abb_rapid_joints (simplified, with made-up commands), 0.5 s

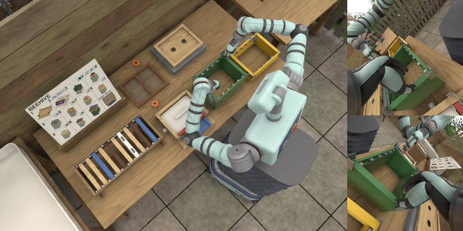R joints 36 87 -14 113 140 -83 -22, 445 -297 191, 0 0 -100, 23 97 0, 28, tips 12 19 104, 18 59 105, 3 59 105. L joints 65 13 -27 109 118 -128 24, 404 -51 191, 0 0 -100, 23 97 0, 38, tips 13 -14 104, 18 -65 105, 4 -65 105. Torso joints 156. Base. Camera 183 637 1740, 19 -27 -94, -83 -56 -1
T_ROB_R: MoveAbsJ [36.2,87.0,-14.2,112.7,139.9,-82.8,-21.7], v10, fine, tool0;
T_ROB_R: g_MoveTo 27.9;
T_ROB_R: Set_thumb [12.4,18.7,104.2];
T_ROB_R: Set_index [17.9,59.2,105.4];
T_ROB_R: Set_middle [3.4,59.2,104.9];
T_ROB_L: MoveAbsJ [65.2,13.4,-27.5,108.8,117.5,-128.3,24.1], v10, fine, tool0;
T_ROB_L: g_MoveTo 38.1;
T_ROB_L: Set_thumb [13.0,-14.0,104.0];
T_ROB_L: Set_index [17.9,-64.5,104.9];
T_ROB_L: Set_middle [3.6,-64.9,105.1];
Set_torso [156.4];
Set_base [0.0,0.0,0.0];

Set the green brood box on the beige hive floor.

T_ROB_R: MoveAbsJ [34.7,85.5,-14.7,112.7,137.8,-81.9,-23.1], v30, fine, tool0;
T_ROB_R: g_MoveTo 37.7;
T_ROB_R: Set_thumb [12.4,13.7,104.2];
T_ROB_R: Set_index [17.9,64.2,105.4];
T_ROB_R: Set_middle [3.4,64.2,104.9];
T_ROB_L: MoveAbsJ [62.6,12.8,-27.8,109.0,115.2,-127.9,21.9], v30, fine, tool0;
T_ROB_L: g_MoveTo 38.0;
T_ROB_L: Set_thumb [12.9,-13.9,104.6];
T_ROB_L: Set_index [17.9,-64.6,104.9];
T_ROB_L: Set_middle [3.6,-65.0,105.1];
Set_base [0.0,-0.2,0.0];
